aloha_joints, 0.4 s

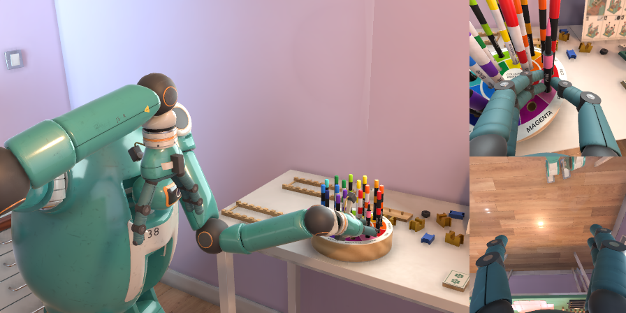R joints 108 78 -60 128 122 -99 0, 303 -189 334, 0 0 -100, 18 98 -1, 126, tips 0 -75 146, 12 74 147, -12 74 147. L joints 38 -9 15 89 -71 -81 147, 533 390 86, 29 85 -44, 94 -33 -3, 7, tips 0 12 145, 12 -13 146, -12 -11 146. Torso joints 477. Base. Camera 829 -924 764, -44 84 -33, 89 45 -5
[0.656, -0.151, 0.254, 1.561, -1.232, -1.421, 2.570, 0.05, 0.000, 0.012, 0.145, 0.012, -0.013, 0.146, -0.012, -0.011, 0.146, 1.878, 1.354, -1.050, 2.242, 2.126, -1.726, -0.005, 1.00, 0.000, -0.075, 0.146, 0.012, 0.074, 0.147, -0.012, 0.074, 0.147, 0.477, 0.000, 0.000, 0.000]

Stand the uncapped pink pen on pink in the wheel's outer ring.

[0.659, -0.155, 0.263, 1.559, -1.219, -1.424, 2.565, 0.00, 0.000, 0.008, 0.144, 0.012, -0.008, 0.145, -0.012, -0.007, 0.145, 1.878, 1.354, -1.050, 2.242, 2.126, -1.726, -0.005, 1.00, 0.000, -0.075, 0.146, 0.012, 0.074, 0.147, -0.012, 0.074, 0.147, 0.477, 0.000, 0.000, 0.000]
